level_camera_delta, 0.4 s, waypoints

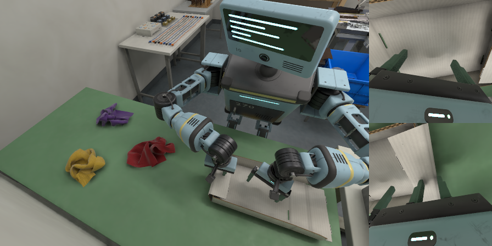R 109 675 344, 5 99 13, -94 1 33, 33. L 278 703 278, -10 99 1, -75 -8 66, 110. Base. Camera 751, -4 73 68, 100 5 0

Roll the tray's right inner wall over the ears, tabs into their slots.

R499526503509500498491 L509524496501457487500 B500500500
